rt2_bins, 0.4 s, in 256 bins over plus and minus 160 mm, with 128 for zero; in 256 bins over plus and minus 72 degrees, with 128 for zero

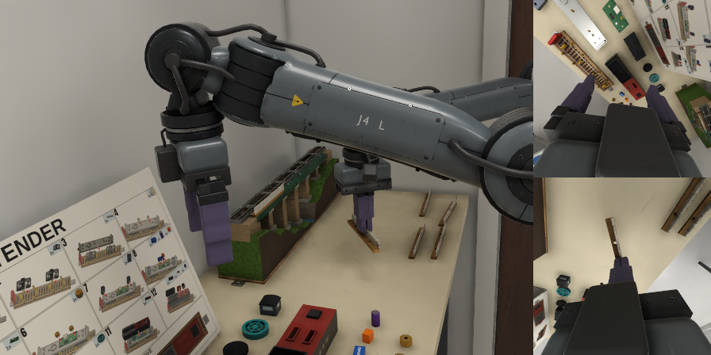R 362 -152 102, 0 0 -100, -89 -45 0, 1. L 489 262 265, 0 0 -100, 57 -82 0, 94. Base. Camera 237 782 516, 30 -90 -31, -95 -29 -9

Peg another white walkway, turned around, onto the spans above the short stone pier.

0 156 123 140 127 128 185 255 128 128 128 128 128 128 0 128 128 128
